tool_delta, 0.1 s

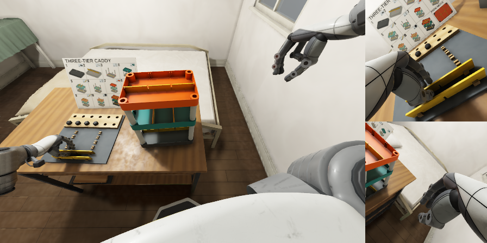R 291 206 340, -1 100 1, -28 -1 96, 19, tips 16 33 134, 26 68 135, 6 68 136, -10 43 71. L -557 589 284, 0 99 10, -3 10 -99, 13, tips 16 -36 134, 25 -65 136, 7 -65 135, -11 -43 71. Base. Head -17 52. Camera 627, 0 79 62, 100 0 0

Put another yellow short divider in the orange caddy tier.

R500500500t500501500i500500500r500500500 L500500502500500500496t501498500i500503500m500503500r500500500 B500500500
